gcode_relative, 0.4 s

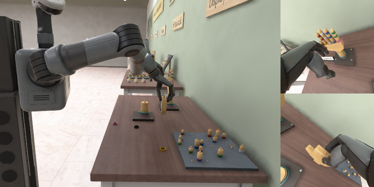R 614 12 884, 0 1 -100, 97 -24 0, 19, tips 17 28 123, 25 65 124, 6 63 124, -14 62 121. L 659 295 942, 0 -1 -100, -93 -38 0, 67, tips 17 -4 123, 27 -88 124, 6 -88 125, -16 -88 121. Base. Camera 224 -974 1156, 24 94 -23, 97 -24 3

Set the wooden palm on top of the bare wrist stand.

T1 G91 G1 X-15.5 Y66.7 Z43.3 A0.1 B0.0 C0.5 S4.5
T2 G91 G1 X0.0 Y0.0 Z0.0 A0.0 B0.0 C0.0 S67.6
